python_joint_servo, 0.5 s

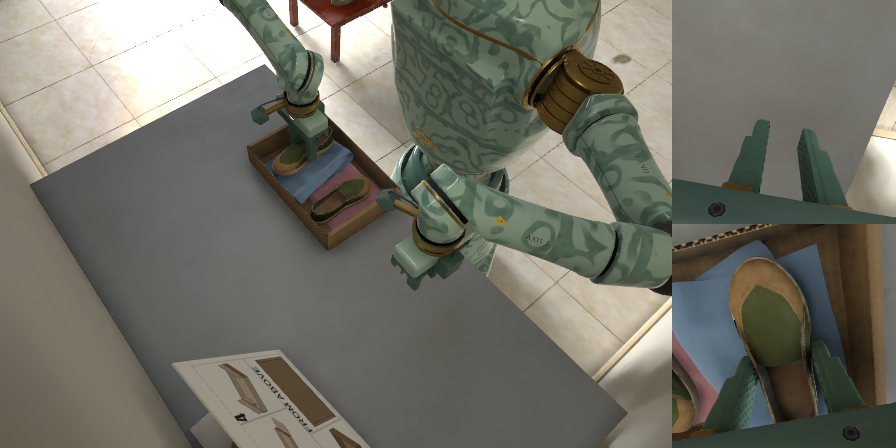R joints 112 34 -108 125 -119 90 -117, 408 -112 52, 0 0 -100, 2 -100 0, 45. L joints 118 63 -92 117 141 -119 5, 461 292 174, -1 0 -100, -100 0 1, 25. Torso joints 210. Base. Camera 801 499 926, -33 -41 -85, -80 60 2
right.servo_j([1.948, 0.587, -1.878, 2.181, -2.079, 1.563, -2.038])
right.gripper.move(0.045)
left.servo_j([2.051, 1.101, -1.599, 2.036, 2.458, -2.082, 0.083])
left.gripper.move(0.025)
torso.move(0.210)
base.move(0.000, 0.000, 0.000)

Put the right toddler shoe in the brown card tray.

right.servo_j([1.938, 0.585, -1.885, 2.178, -2.090, 1.556, -2.033])
right.gripper.move(0.039)
